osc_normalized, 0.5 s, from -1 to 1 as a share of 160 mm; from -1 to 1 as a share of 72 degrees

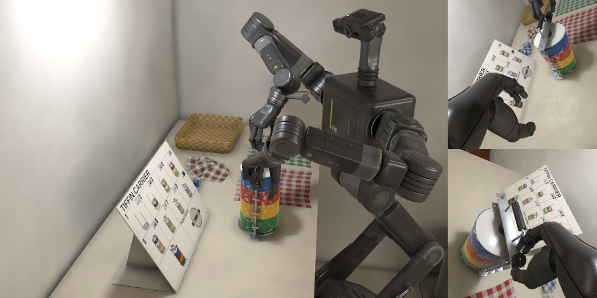R 323 -61 263, 0 0 -100, 94 35 0, 32, tips 15 23 124, 23 71 126, 7 71 126, -10 40 66, -21 39 59. L 474 292 323, 0 0 -100, -18 98 0, 45, tips 15 -17 124, 24 -76 126, 6 -77 125, -10 -40 66, -22 -39 60. Base. Camera 901 1257 954, -28 -85 -44, -95 31 0

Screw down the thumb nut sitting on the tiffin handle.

[-0.002, -0.004, 0.001, 0.000, 0.000, 0.000, 0.89, 0.001, 0.032, -0.002, 0.001, -0.049, -0.003, 0.000, -0.058, 0.000, 0.000, 0.000, 0.000, 0.000, 0.000, 0.000, 0.000, 0.000, 0.000, 0.000, 0.000, 0.000, 0.05, 0.000, 0.000, 0.000, 0.000, 0.000, 0.000, 0.000, 0.000, 0.000, 0.000, 0.000, 0.000, 0.000, 0.000, 0.000, 0.000, 0.000, 0.000]
